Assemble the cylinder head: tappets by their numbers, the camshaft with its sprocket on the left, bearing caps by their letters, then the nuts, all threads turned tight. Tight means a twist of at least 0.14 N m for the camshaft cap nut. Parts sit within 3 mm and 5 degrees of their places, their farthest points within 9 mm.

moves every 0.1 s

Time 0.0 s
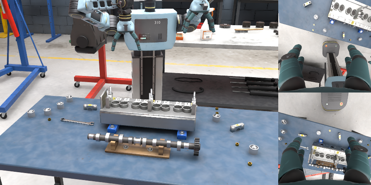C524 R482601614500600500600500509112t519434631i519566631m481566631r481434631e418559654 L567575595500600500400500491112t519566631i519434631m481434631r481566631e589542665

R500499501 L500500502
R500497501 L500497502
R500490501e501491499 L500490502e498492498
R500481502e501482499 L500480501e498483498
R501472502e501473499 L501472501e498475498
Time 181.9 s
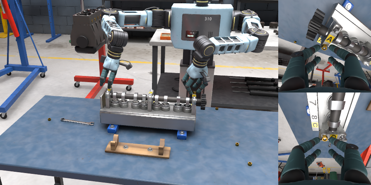C524 R461630566471596501497500400021t518481631i519518631m481518631r481482631e461570640 L558632553491595529405500468021t519518631i519482631m481482631r481518631e629583578

R503499493500424500500e489502529
R504499493500424500500e490503529
R506499494500424501500e492501527
R508499495500424501500
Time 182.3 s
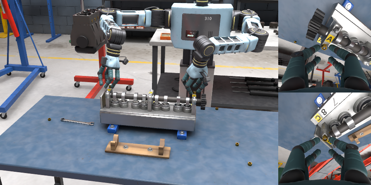C524 R462630564478596482564500423021t518481631i519518631m481519631r481482631e458571649 L558632553491595529405500468021t519518631i519482631m481482631r481518631e629583578

R509499496499424500500
R509498498499424500500
R509498499499424500500
R509499501499424500500
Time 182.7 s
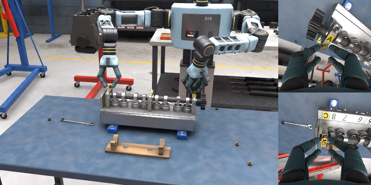C524 R465630562502596471600500505021t518481631i519518631m481519631r481482631e456573655 L558632553491595529405500468021t519518631i519482631m481482631r481518631e629583578

R509499503499423500500
R509500505499423500500e504499485
R508500506499428500500
R507500506499438500500
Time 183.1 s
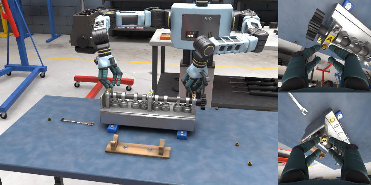C524 R468630564522596481566500575021t518481631i519518631m481519631r481482631e457573652 L558632553491595529405500468021t519518631i519482631m481482631r481518631e629583578

R505499505499454500500
R504499504500472500500
R503499502500486500500
hold
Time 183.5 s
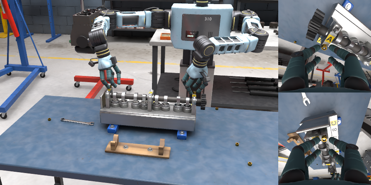C524 R469630565528595489538500592021t518481631i519518631m481519631r481482631e458573648 L558632553491595529405500468021t519518631i519482631m481482631r481518631e629583578

hold
hold
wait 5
L501499501500489500500t499494500i500505500m500505500r500495500
L500498501500479500500
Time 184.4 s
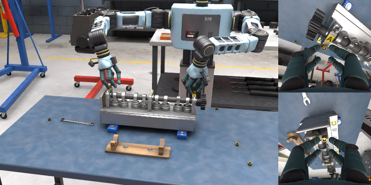C524 R469630565528595489538500593021t518481631i519518631m481519631r481482631e458573648 L558632553491595529405500468021t519518631i519482631m481482631r481518631e629584578

L500499501500475500500i500505500m500505500r500495500
L500499501500478500500t500495500i500505500m500505500r500495500
L500500501500485501500t500498499i500501499m500501499r500499499
Lt500486493i500519491m500518491r500482491
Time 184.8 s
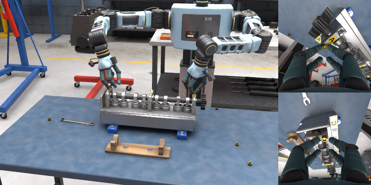C524 R469630565528595489538500593021t518481631i519518631m481519631r481482631e458573648 L557632553484595525417500445011t518513632i519487631m481488631r481512631e633584577

Lt500476486i500533479m500532479r500468479
Lt500472483i500538473m500535474r500465474
L502499501500500500500t501472483i500539471m500531475r500468475
Lt501472482i500540469m500532474r500468474
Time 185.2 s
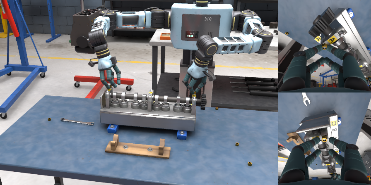C524 R469630565528595489538500593021t518481631i519518631m481519631r481482631e458573648 L557632553483595525418500443006t518511630i519489630m481495627r481505627e634585577

hold
Lr500468474
hold
Lt500471482
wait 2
L504500502499515500500
L506500502499530500500
